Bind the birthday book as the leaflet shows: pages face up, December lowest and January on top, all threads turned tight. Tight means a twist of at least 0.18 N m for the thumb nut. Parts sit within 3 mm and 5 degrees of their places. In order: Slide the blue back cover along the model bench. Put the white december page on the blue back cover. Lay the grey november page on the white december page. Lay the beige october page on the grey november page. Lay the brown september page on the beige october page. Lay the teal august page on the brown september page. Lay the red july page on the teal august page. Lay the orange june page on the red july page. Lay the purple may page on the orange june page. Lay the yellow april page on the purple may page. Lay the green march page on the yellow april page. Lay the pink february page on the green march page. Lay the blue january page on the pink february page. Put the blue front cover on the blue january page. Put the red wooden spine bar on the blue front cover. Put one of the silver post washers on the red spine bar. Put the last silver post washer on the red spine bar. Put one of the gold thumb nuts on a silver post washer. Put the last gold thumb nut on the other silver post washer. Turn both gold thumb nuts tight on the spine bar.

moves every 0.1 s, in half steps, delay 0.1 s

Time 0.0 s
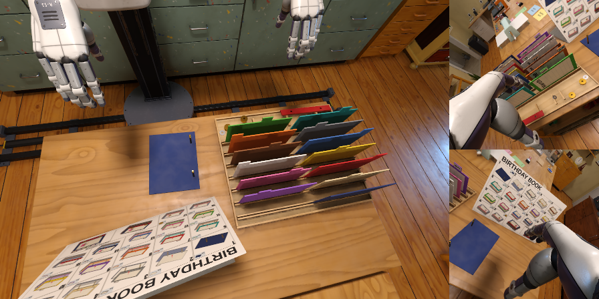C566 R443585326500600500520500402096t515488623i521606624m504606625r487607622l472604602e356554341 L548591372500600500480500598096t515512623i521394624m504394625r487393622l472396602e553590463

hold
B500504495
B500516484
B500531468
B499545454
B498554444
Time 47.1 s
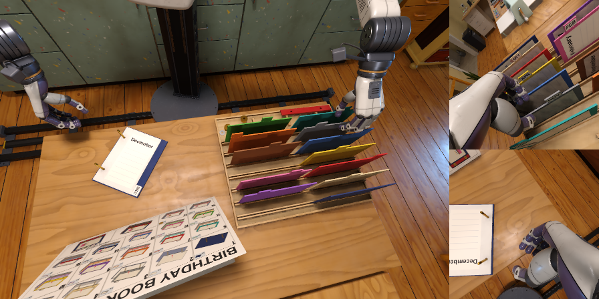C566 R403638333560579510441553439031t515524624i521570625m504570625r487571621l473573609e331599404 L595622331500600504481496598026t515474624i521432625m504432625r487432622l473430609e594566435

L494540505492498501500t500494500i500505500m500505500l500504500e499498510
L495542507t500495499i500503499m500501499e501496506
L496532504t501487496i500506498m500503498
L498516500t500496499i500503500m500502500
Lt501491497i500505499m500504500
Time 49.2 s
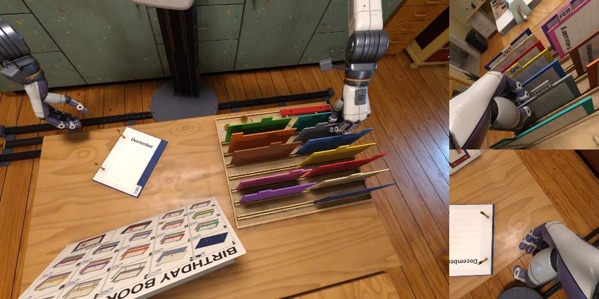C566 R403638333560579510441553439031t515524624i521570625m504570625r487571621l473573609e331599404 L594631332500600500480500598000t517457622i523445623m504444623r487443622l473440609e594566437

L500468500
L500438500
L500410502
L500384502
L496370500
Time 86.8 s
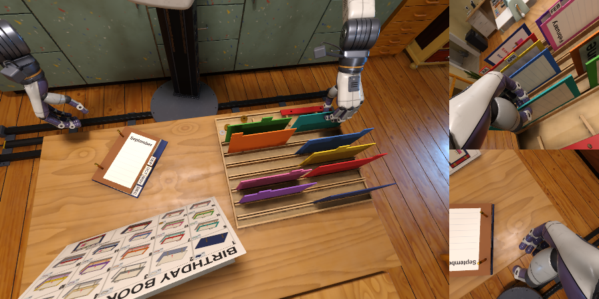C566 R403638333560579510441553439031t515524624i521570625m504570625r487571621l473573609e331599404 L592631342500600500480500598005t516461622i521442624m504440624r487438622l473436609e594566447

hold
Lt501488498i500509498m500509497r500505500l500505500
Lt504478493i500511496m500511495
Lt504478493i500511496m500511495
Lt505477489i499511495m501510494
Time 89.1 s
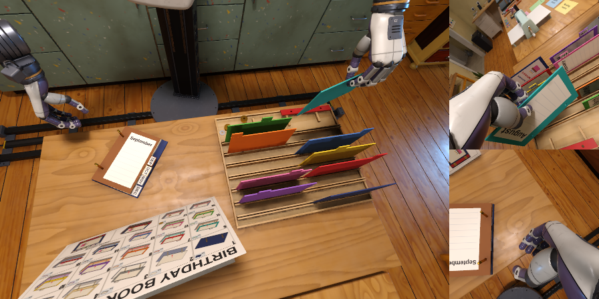C566 R403638334560579510441553439031t515524624i521570625m504570625r487571621l473573609e331599404 L581589340499600502475498597000t518456622i521443624m505446622r488443621l472441609e594567441

L364500462515472507500
L366508464517470509500
Re500500500 L364512464517470511500e460502361
L366514466519470512500
L366514466519472512500
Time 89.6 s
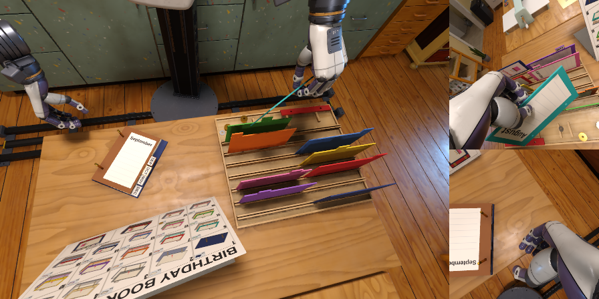C566 R403638333560579510441553439031t515524624i521570625m504570625r487571621l473573609e331599404 L547590331491599514453483587000t518456622i521443624m505446622r488443621l472441609e590569410

L366520466520474516500
Re500500500 L368522466520474518500e429490400
L368526466520476522500e430472416
L371524467520476522500e429478424
L373528467520478524500e425502428
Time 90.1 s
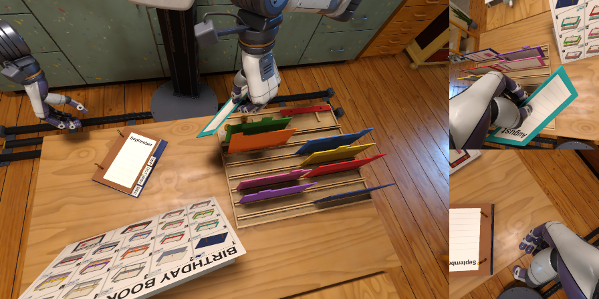C566 R403638333560579510441553439031t515524624i521570625m504570625r487571621l473573609e331599404 L512595322471592526439461569000t518456622i521443624m505446622r488443621l472441609e573566381

Re500500500 L373534467519480528500e426514436
L375542467519480530500
L375544467519480532500
L377548469517482535500
L381558472517482537500
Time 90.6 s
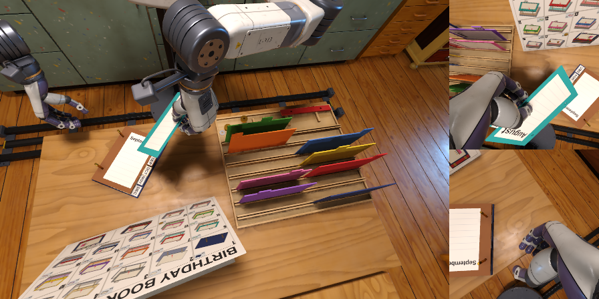C566 R403638333560579510441553439031t515524624i521570625m504570625r487571621l473573609e331599404 L478604314444576534442435549000t518456622i521443624m505446622r488443621l472441609e553570365

L387572472516484541500
L397584473516484543500
L418598479516484545500
L440602485514486545500
L467596491512488543500
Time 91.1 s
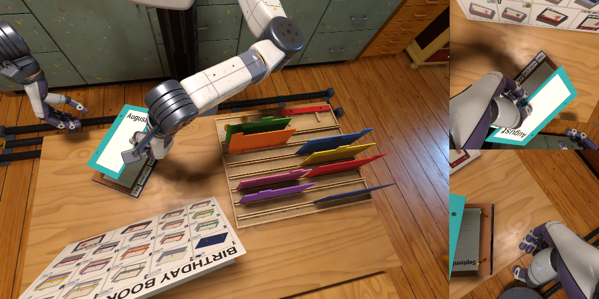C566 R403638333560579510441553439031t515524624i521570625m504570625r487571621l473573609e331599404 L451624307417545533464412530000t518456622i521443624m505446622r488443621l472441609e539587360

L486580495509490537500
L498556498506492528500
L502534500504496518500
L504516500
L502506500
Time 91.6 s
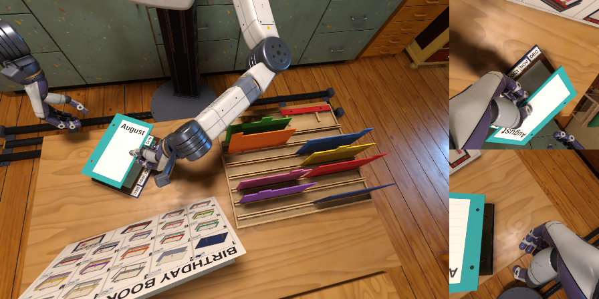C566 R403638333560579510441553439031t515524624i521570625m504570625r487571621l473573609e331599404 L447638306407520530486403522000t518456622i521443624m505446622r488443621l472441609e538604365

L500500500500498500500
L500500500
hold
L500502500498500500500
L500506500494502503500
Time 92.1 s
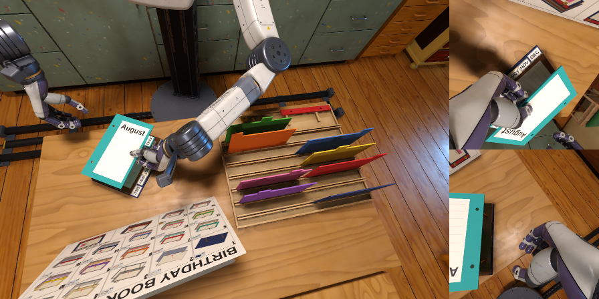C566 R403638333560579510441553439031t515524624i521570625m504570625r487571621l473573609e331599404 L447639306406520529486403522000t518456622i521443624m505446622r488443621l472441609e539605365

L500512502490502503500
L500518502486500503500
L500520502488500501500
L500522500492500501500
L500518500
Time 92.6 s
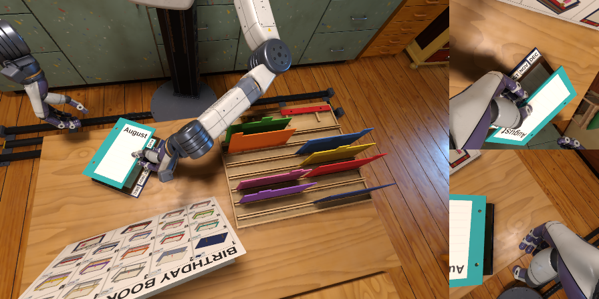C566 R403638333560579510441553439031t515524624i521570625m504570625r487571621l473573609e331599404 L447643306406521528488406531000t518456622i521443624m505446622r488443621l472441609e540607367

L500512500
L500506500
hold
hold
hold
L500504500498500498500
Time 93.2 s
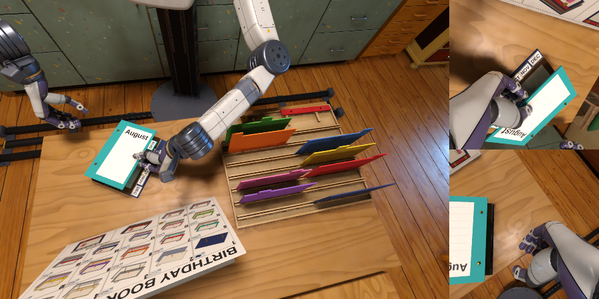C566 R403638333560579510441553439031t515524624i521570625m504570625r487571621l473573609e331599404 L447645306406521528488406532000t518456622i521443624m505446622r488443621l472441609e540608368

L500508500497500492500
L500516500495500486500
L498520502492500483500
L498518502495500484500
L498512500497500488500
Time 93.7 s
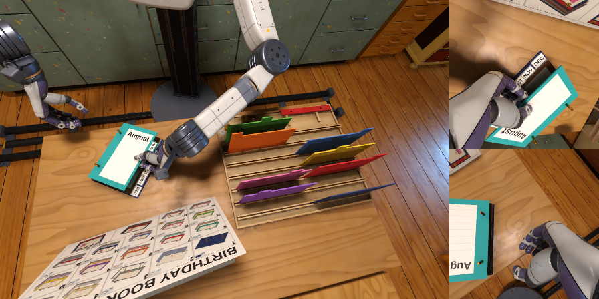C566 R403638333560579510441553439031t515524624i521570625m504570625r487571621l473573609e331599404 L447649307409532527479409535000t518456622i521443624m505446622r488443621l472441609e540608367

L498506498497500494500
L500504500
hold
hold
L500500500t501488495i500507498m500505498
L500498500t499500500i500501500m500501500
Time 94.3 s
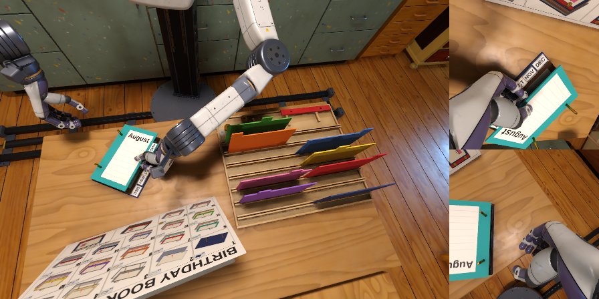C566 R403638333561579510441553439031t515524624i521570625m504570625r487571621l473573609e331599404 L447650307410535527476410537000t519456622i521442624m505446622r488443621l472441609e539607366

Lt500502500i500498500m500498500r500497500l500498500
L502498500t500504500i500496500m500496500r500495500l500495500
L506496497t499511500i500490500m500490500r500491500l500491500
L514496495t498514502i500489501m499489502r499489501l500491500
L527494490500500496500t497511502i499493501m499491502r499489501
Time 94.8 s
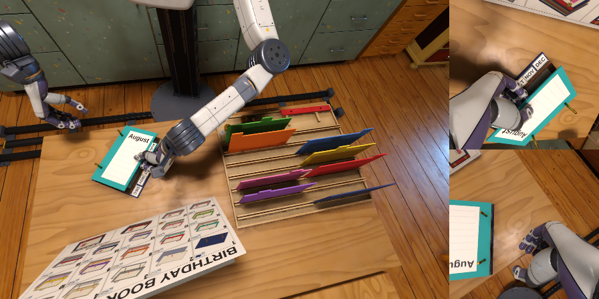C566 R403638334561579510441553439031t515524624i521570625m504570625r487571621l473573609e331599404 L447650306410535527476410537007t518461622i522437625m506441623r488440620l472436609e539607366

L541490484497502490500t498506501m499493502r499491501
L551474481494504482500t499503501i500501500m499496501r499493501e517464490
L553452481492506475500i500502500m499500501r500499500e517446484
L555426487491508469500t499501500i500502500r500503500e519432482
L560410493489510465500i500502500m500502500r500504500
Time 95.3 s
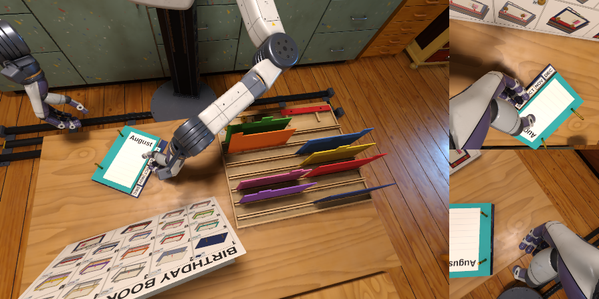C566 R403638333560579510441553439031t515524624i521570625m504570625r487571621l473573609e331599404 L458644303416546527466415540028t516473624i521431626m504431625r487428622l472430609e543600365

L572404496489512463500
L586408496487512463500
L598416497487514465500
L608426498487514467500
L614438500487514469500e548448522
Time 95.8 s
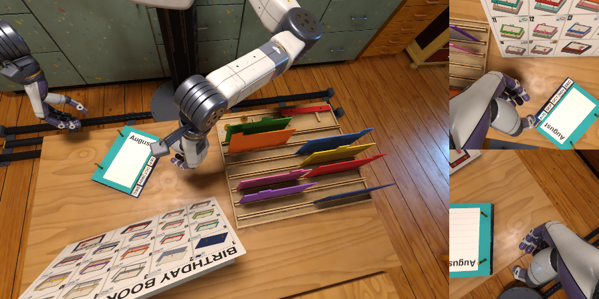C566 R403638333561579510441553439031t515524624i521570625m504570625r487571621l473573609e331599404 L478623302437573528447434553026t515474624i521433626m504432625r487432622l472430609e550582364

L618448500487516471500
L620456499486518473500
L623464501486516475500
L623470501486516475500
L625474501486518477500
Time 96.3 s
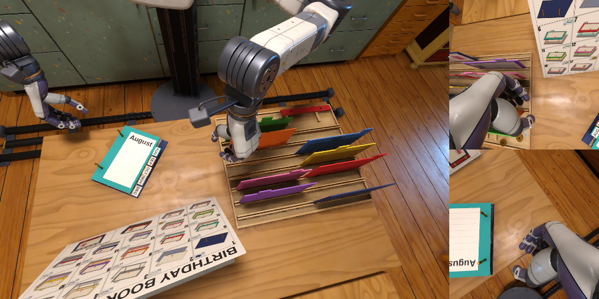C566 R403638333561579510441553439031t515524624i521570625m504570625r487571621l473573609e331599404 L510610302461589524441456567026t515474624i521433626m504432625r487432622l472430609e564573372

L626480499484520479500e557484553
L629486501484520481500e555488559
L629490501484520481500e552494562
L629494501484522483500e548500562
L629498501485522485500e544500564
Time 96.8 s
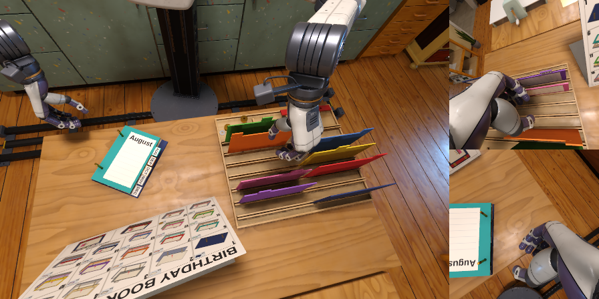C566 R403638333561579510441553439031t515524624i521570625m504570625r487571621l473573609e331599404 L543606302482597517447476581026t515474624i521433626m504432625r487432622l472430609e577570386

L629502501485522487500
L629506501485524489500
L631512500487526491500
L629520501487526493500
L622528499487524493500
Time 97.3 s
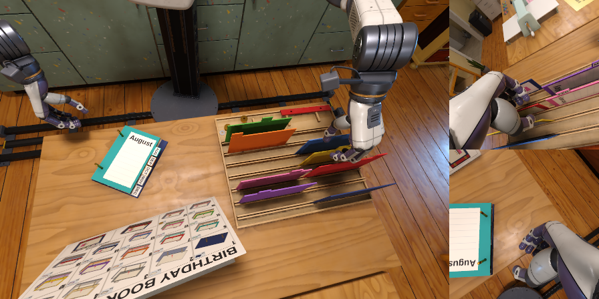C566 R403638333561579510441553439031t515524624i521570625m504570625r487571621l473573609e331599404 L577607302495600507464491593026t515474624i521433626m504432625r487432622l472430609e586571402

L602538499490520495500
L576544499492516497500
L544542498496510496500
L520532500498504498500
L504518500
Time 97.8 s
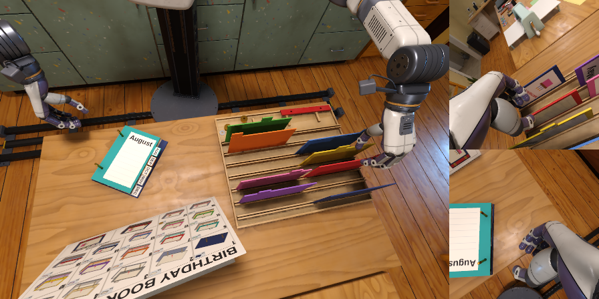C566 R403638333560579510441553439031t515524624i521570625m504570625r487571621l473573609e331599404 L600616302499600500480500598026t515474624i521433626m504432625r487432622l472430609e589573407

hold
hold
hold
hold
L498520498500502500500t500496500i500505500m500505500r500505500l500505500
L498540498
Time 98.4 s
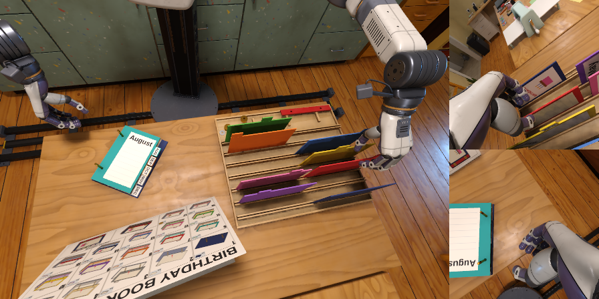C566 R403638333560579510441553439031t515524624i521570625m504570625r487571621l473573609e331599404 L601618302500600500480500598026t515474624i521433626m504432625r487432622l472430609e589573408

L498556500i500505500m500505500r500505500l500505500
L498556500500500498500t500501500i500501500m500501500
L498542502t501493498i500505498m500502499
L500522500t500498500i500501500m500501500
L500508502t501494499i500504499m500502499
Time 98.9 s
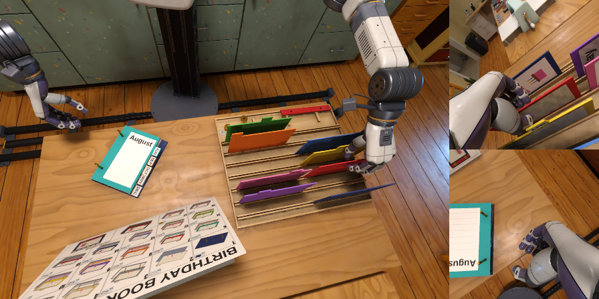C566 R403638333560579510441553439031t515524624i521570625m504570625r487571621l473573609e331599404 L600630302500600500481500598016t515469624i521439625m504438625r487438622l472436609e589576407

L500502500t501487496i499507498m500505499
Lt500503501i500499500m500499500
Lt499505502i500495501m500498501
Lt499508503
Lt502483496i500511496m501511495r500505500l500505500
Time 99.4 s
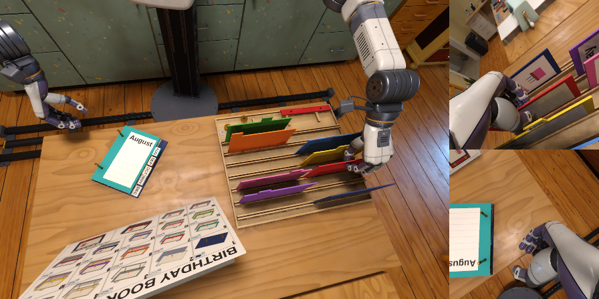C566 R403638333560579510441553439031t515524624i521570625m504570625r487571621l473573609e331599404 L600631302500600500481500598011t516466624i521441625m504439625r487438622l472436609e589576407

Lt503479493i500511496m501511495
Lt504479492i500511495m500511494
Lt504477489i499511495m500510494
Lt504475486
Lt504475486
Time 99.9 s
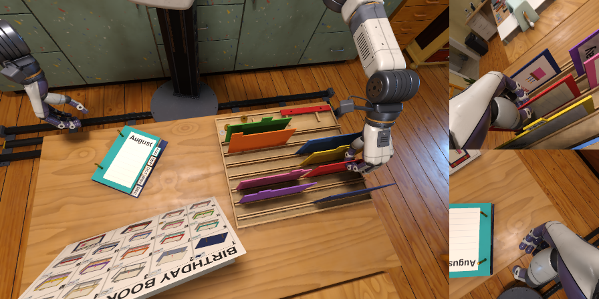C566 R403638333560579510441553439031t515524624i521570625m504570625r487571621l473573609e331599404 L600631302500600500481500598000t517458622i521445623m504445622r487443622l472441609e589576407

Li500511495
hold
hold
hold
L500486500
L500468500
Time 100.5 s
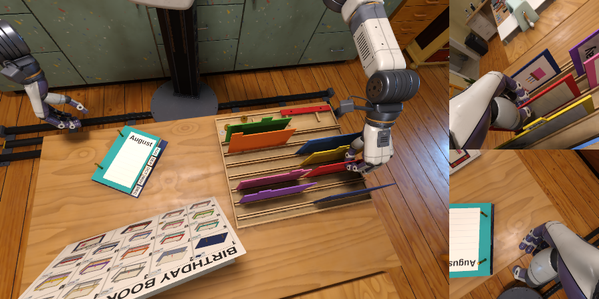C566 R403638333560579510441553439031t515524624i521570625m504570625r487571621l473573609e331599404 L600631302500600500481500598000t517457622i523445623m504445622r487443622l472441609e589576407

L500436500e502484502
L500410500e502476500
L500384500
L496372500
L482370500502500502500
